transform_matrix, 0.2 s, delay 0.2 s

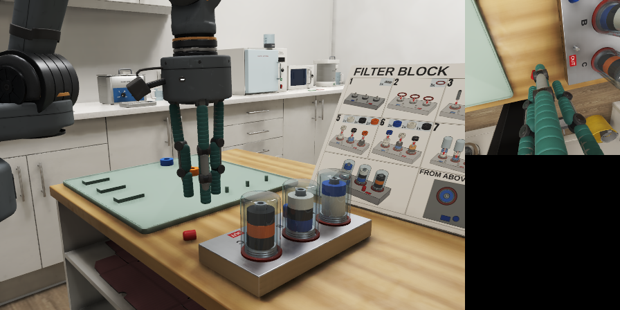R 379 -224 85, 1 -1 -100, 52 -86 2, 34. Base. Camera 40 -687 267, 64 74 -22, 75 -66 -2
matrix: 0.856 0.516 0.014 0.379 0.516 -0.856 -0.010 -0.224 0.007 0.015 -1.000 0.085; gripper: 0.034
base: 0.000 0.000 0.000

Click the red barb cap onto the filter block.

matrix: 0.428 0.904 0.002 0.350 0.904 -0.428 -0.008 -0.206 -0.006 0.005 -1.000 0.058
